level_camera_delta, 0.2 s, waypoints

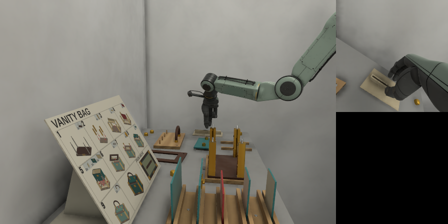R 208 316 1345, 0 100 0, 24 0 97, 30, tips 19 32 149, 31 80 150, 8 80 149, -13 48 80. Base. Camera 373, 0 18 98, 100 1 0

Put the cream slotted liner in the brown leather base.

R504513500500500500501t500500500i501500500m500500500r500500500 B500500500
